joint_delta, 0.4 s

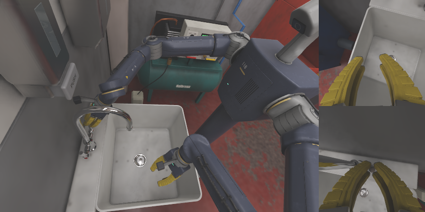R joints 79 13 -85 72 -149 81 45, 799 -1 980, 52 11 -85, -2 -99 -14, 7. L joints 98 49 -120 135 -159 94 84, 506 273 962, 44 15 -88, 31 -95 0, 42. Camera 645 366 1623, -26 -55 -80, -97 19 18

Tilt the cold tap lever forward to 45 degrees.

R514517456561502499562501 L500500500500500500500498
